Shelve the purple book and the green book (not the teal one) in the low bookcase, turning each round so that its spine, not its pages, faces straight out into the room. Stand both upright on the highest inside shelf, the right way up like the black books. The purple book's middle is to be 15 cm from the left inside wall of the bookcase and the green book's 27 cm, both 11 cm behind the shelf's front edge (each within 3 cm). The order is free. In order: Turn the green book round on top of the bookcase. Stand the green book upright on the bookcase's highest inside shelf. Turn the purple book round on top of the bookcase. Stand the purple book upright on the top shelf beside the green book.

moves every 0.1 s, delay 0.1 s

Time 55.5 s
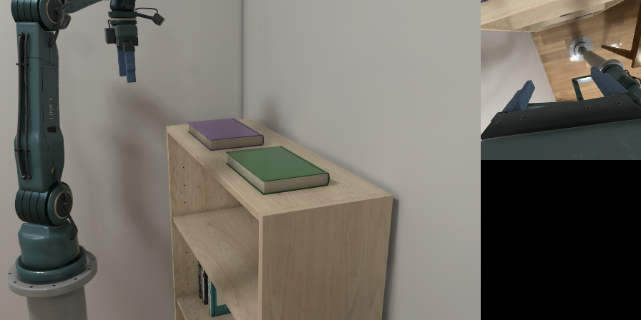C518 R432546569500600500535500406110

hold
R504502497501500500500
R509505493502500499460
R519511485504501498460
R529517477506501497460
R537521470507501496460
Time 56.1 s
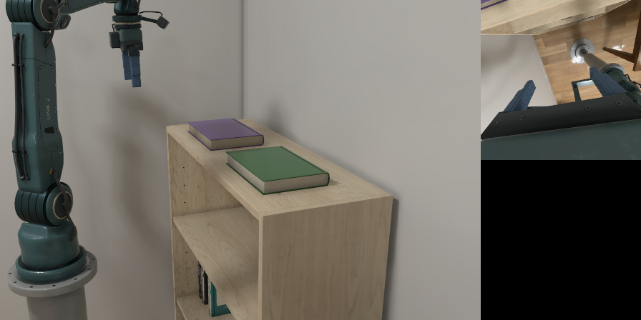C518 R439551564502600505534504406085

R544524465507502494460
R549526461506503493460
R550527459505503492460
R550526458504503492462
R551526457502504491500
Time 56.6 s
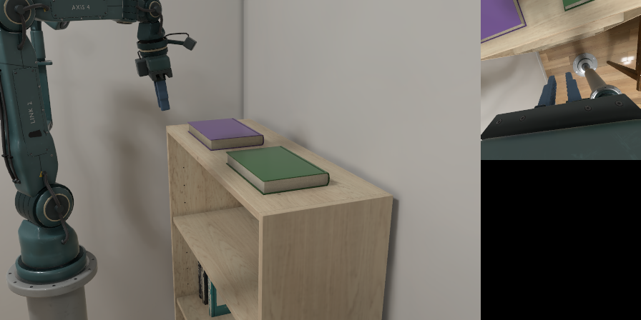C518 R462564544514598515531510406000

R552525456501505491500
R551525456500505490500
R550524455499505490500
R551524454498505490500
R550523454498505490500
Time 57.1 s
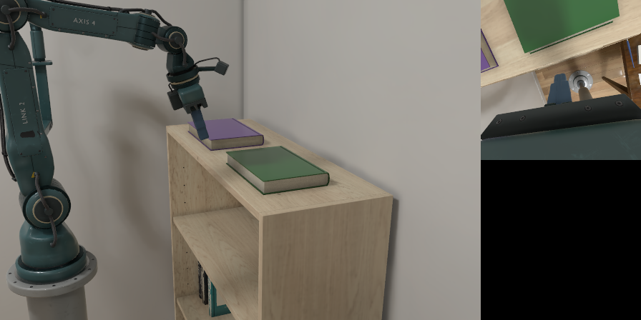C518 R487576522530594514525507403000

R546521455498505490500
R540518459497505491500
R529513470497504493500
R518508482498502496500
R508503492
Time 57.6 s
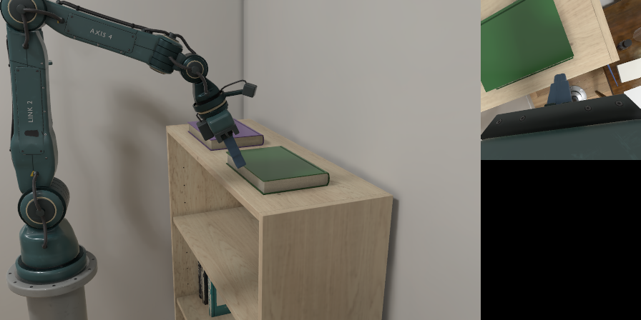C518 R504584504542590509519501402000

R503501498
hold
hold
R500510502
R501519503500499500500
R505525505500499499500
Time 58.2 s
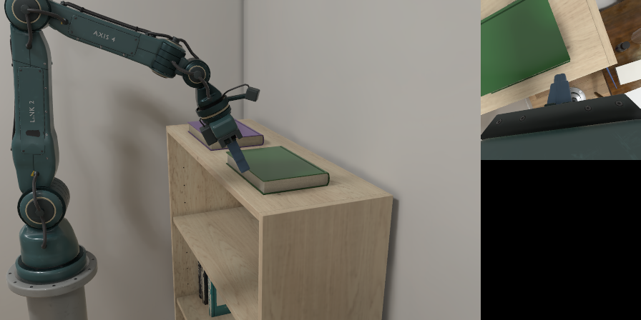C518 R505588504542590508519500402000

R511523506
R523515509500499498500
R534506513501498497500
R541500517501498497500
R542499520501498498500
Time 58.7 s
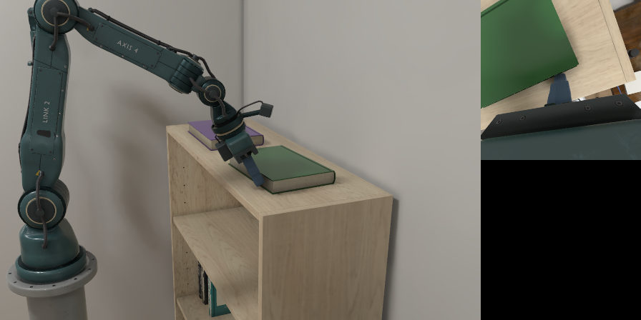C518 R517595509545589510521500402000

R535499519500498499500
R525498515500498500500
R511493507
R500485500
R496476499
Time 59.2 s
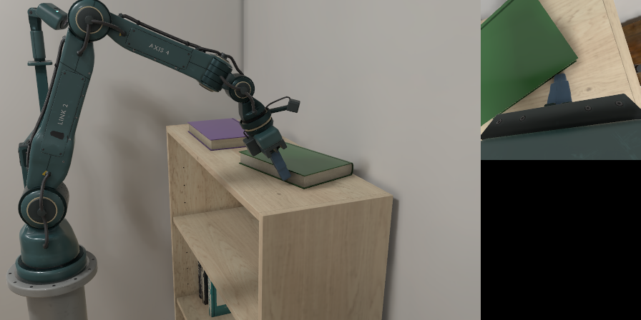C518 R527593515545588511524500403000

R498473504500499500500
R502474517500497501500
R506480530500495501500
R510488546500492501500
R513494558499490501500
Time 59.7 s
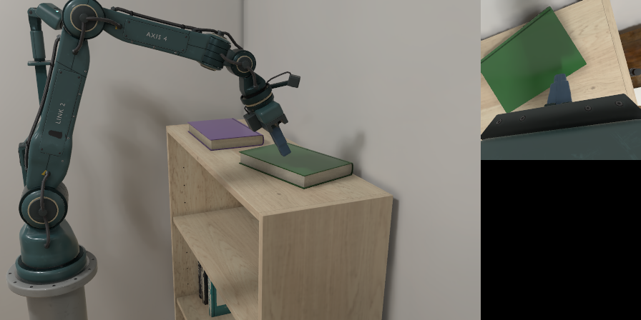C518 R529580526544589514530500405000

R515500566499489501500
R516503568500489500500
R517506569501489500500
R517507568501489500500
R515508564501490499500
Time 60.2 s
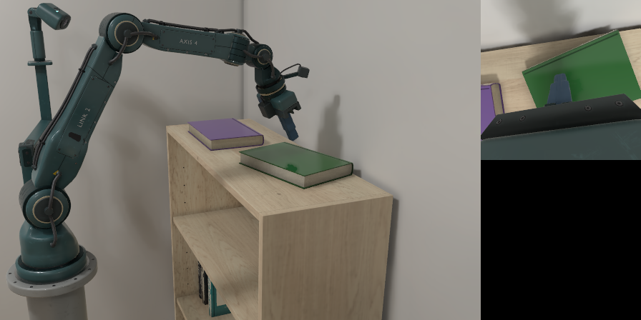C518 R537582559539589521548500412000

R513508560501491498500
R510506545501493498500
R507505529501495499500
R504502513
hold
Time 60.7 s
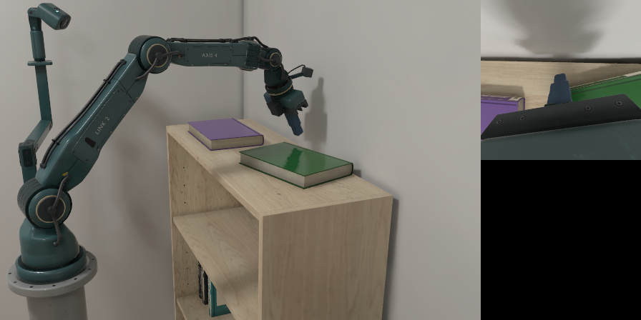C518 R542585580538588527557500418000

R500499500
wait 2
R503507496500501500500
R506515493500502500500
R504523492
R497524493
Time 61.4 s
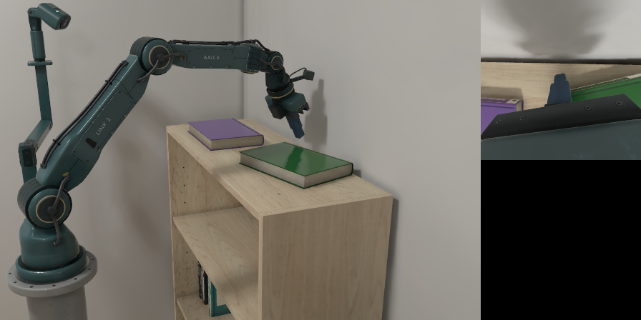C518 R544589578539588526556500417000

R486518492
R476508491500499500500
R466502490500498500500
R459503488499497501500
R456504486499497501500
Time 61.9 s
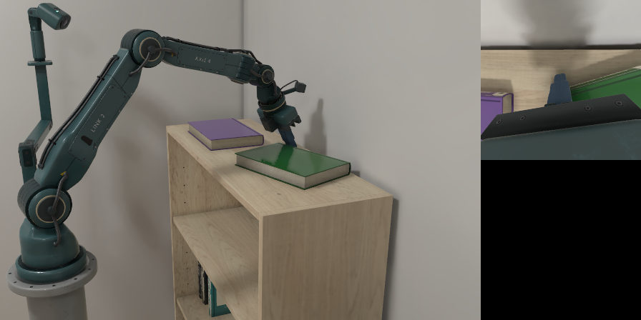C518 R536594575540588527556500417000

R456504484
R457504480499499501500
R459504477499499502500
R461504474
R463503472
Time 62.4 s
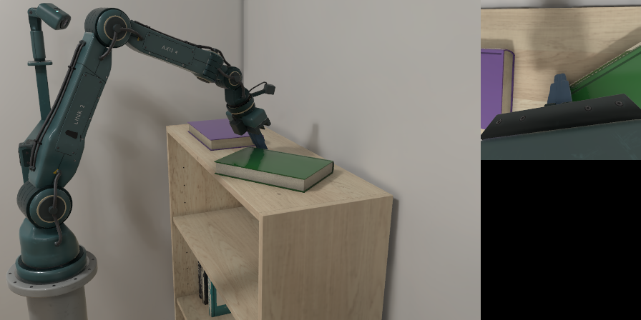C518 R514594566539588529560500420000

R465504468499501501500
R468504466499502501500
R470504463499504502500
R473504461498504503500
R475504459497505504500
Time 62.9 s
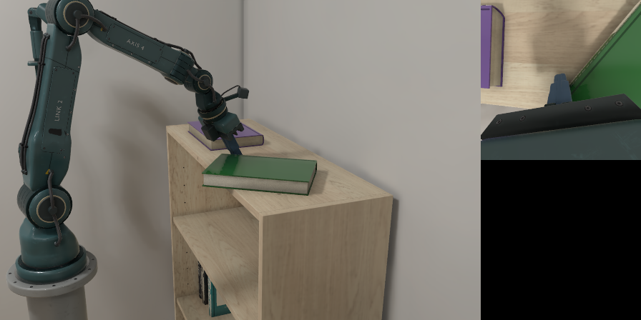C518 R498594550539588528557500418000

R478504458497506504500
R481503456498508504500
R484502456498509504500
R488502455498510503500
R492501455498511502500
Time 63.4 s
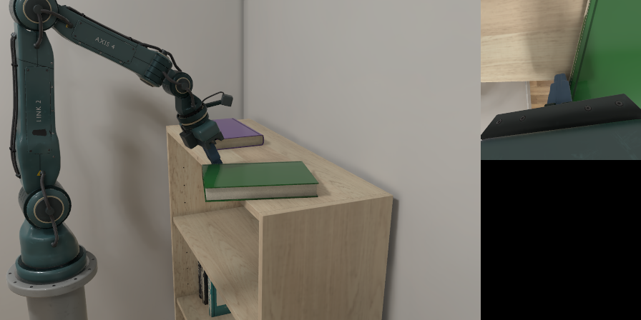C518 R488595530537591520547501412000

R496500454498512502500
R499500456499513502500
R501500464499511501500
R502500473499509501500
R501500485
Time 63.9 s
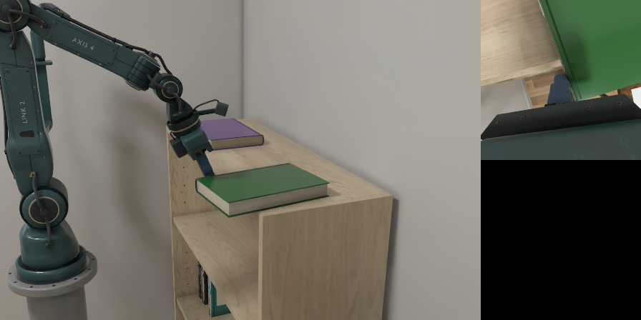C518 R487595510537592512530500404000

R501499494500502500500
hold
hold
R499493503500499500500
R497484506
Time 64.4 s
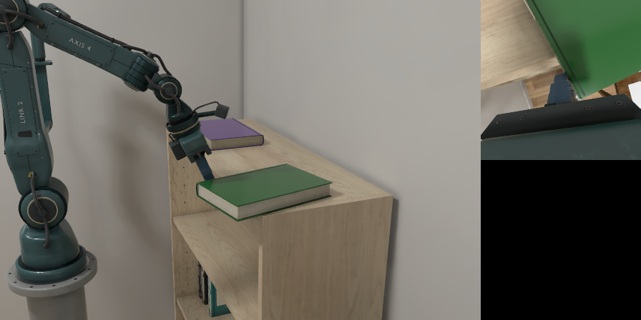C518 R487595507537592511527500404000

R495473507501504499500
R496467506503512499500
R496472503506522498500
R496482501508531498540
R496491500510535497540
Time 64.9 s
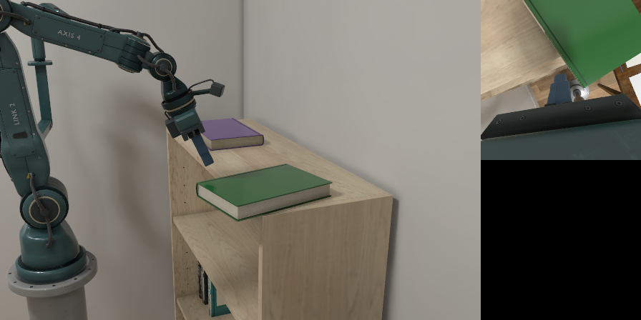C518 R485582510541591508506506400000

R497496499511536496540
R498499498511536494540
R498501498511536494540
R498502498512536493540
R498503497513535492540
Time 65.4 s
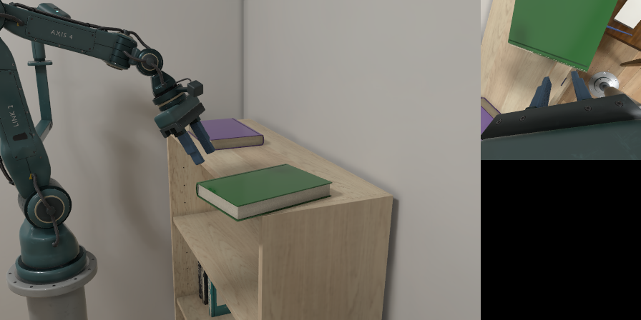C518 R483580509550587496448526418058

R499504496513534490533
R500505496514534489500
R501506496514533488500
R503507495514533487500
R504508494514532485500
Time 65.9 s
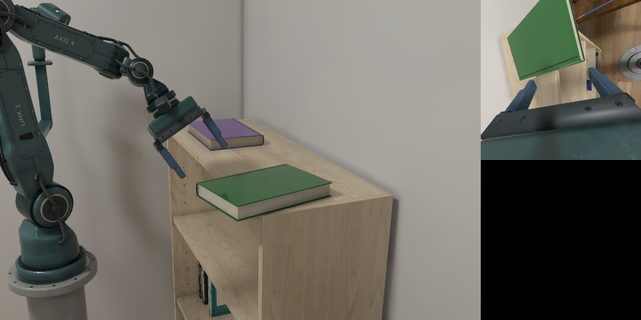C518 R483583507559579483421552468102

R505508494514531483500
R505508493514530481500
R505508493514529480500
R506508492514528478500
R506508492514526478500
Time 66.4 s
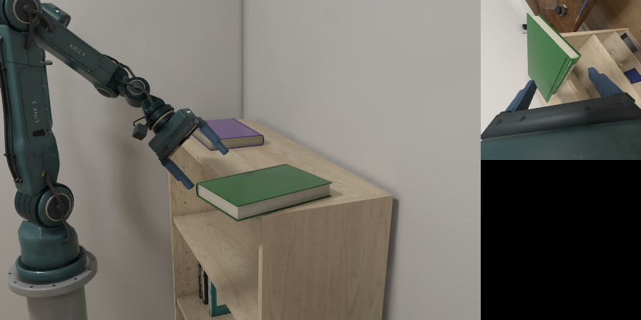C518 R486587504569564466440577523102

R504506493511521481500
R503504495508515486500
R501503497505508492500
hold
R500500500
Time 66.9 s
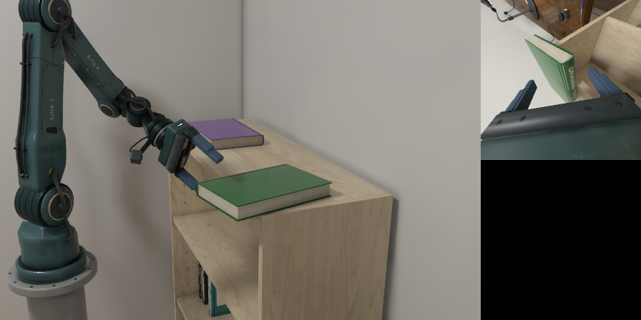C518 R487589501573552455471583548102

hold
hold
R506505496
R513510491500499500500
R520515487
R523516486500499500500
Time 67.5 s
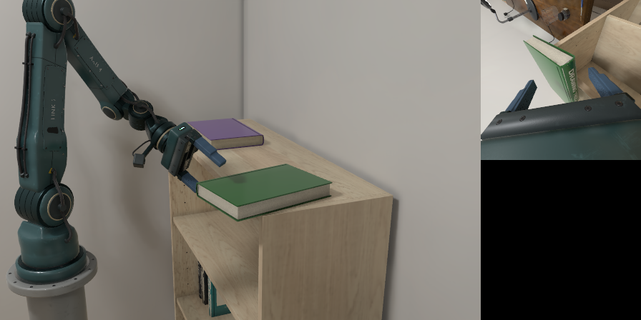C518 R491592499573552455470583547102

R521515487
R517511490
R511501492
R506491493
R505480493
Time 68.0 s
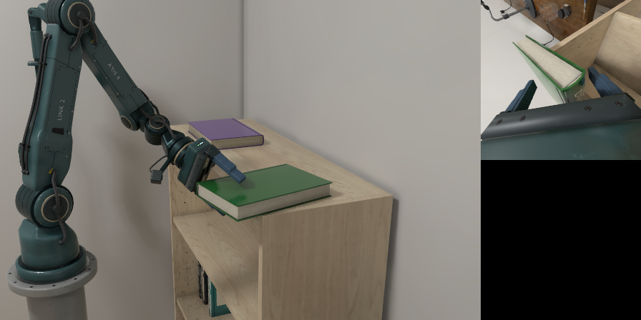C518 R499596493573552456470583547102

R505473492500500500460
R506469491500500500460
R507470491500500500460
R507476491500500500460
R505483493
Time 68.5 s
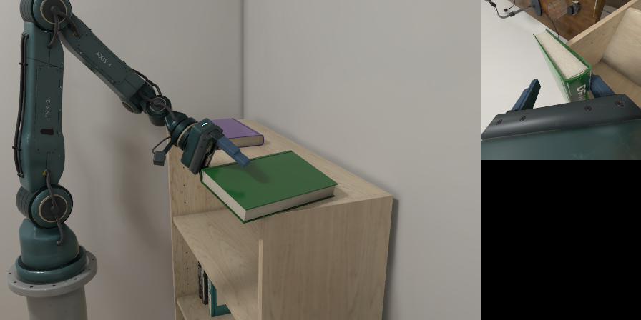C518 R502583489573552456469583547064

R502490496
R501496499
hold
R500500500500500500460
R500500500500500500460
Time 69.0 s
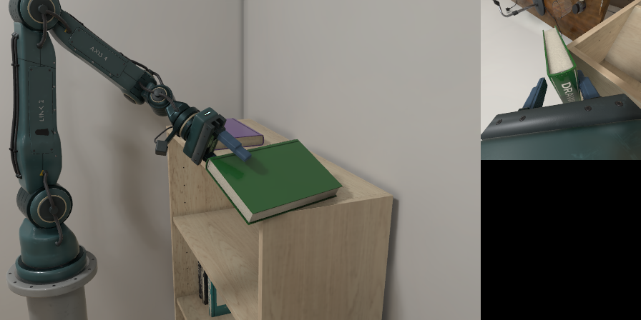C518 R503580487573552456469583547057

R500500500500500500464
hold
R500500501
R500494501
R500487501
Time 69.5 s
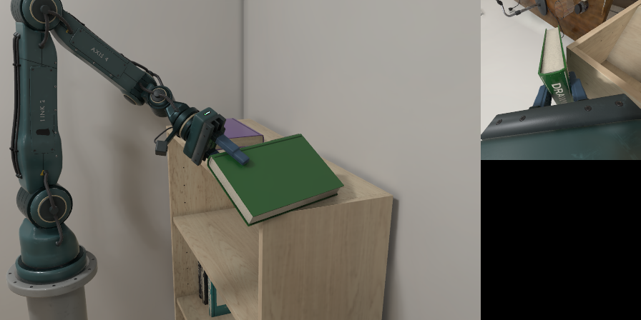C518 R503579487573551455470584545032

R500481501
R501478499
R500483500
hold
hold
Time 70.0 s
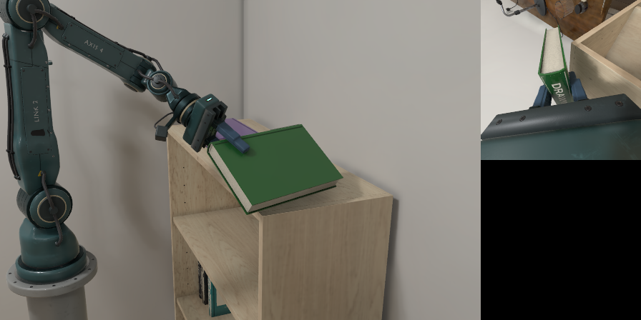C518 R503573488572554456467582547032

hold
R494496505502496498500
R486495513503491499500
R472493526505482500500
R461492537506475502500
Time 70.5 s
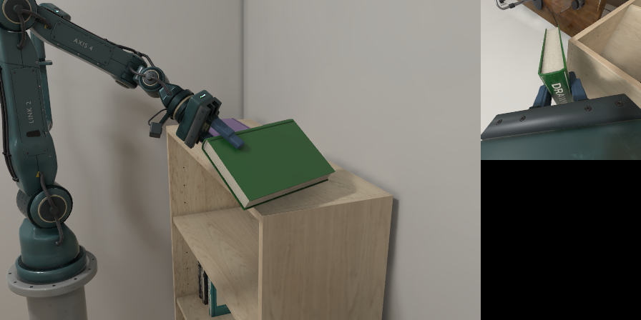C518 R499572491575556464462581546032

R451491545508468503500
R446493550508465503500
R443495551506463502500
R442498552505461502500
R444503551503462501500
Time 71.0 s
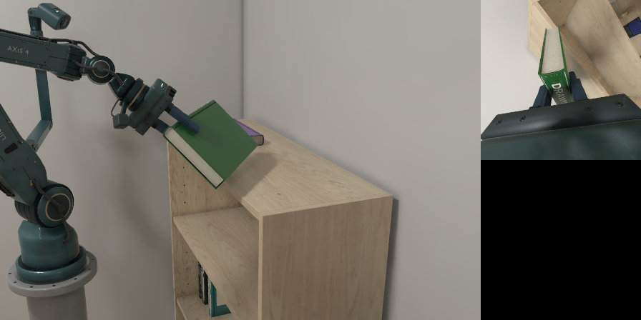C518 R471570517574564522433572518032

R447507550500463500500
R457515547495468500500
R470522543492475500500
R485532541489482499500
R494538540487487498500
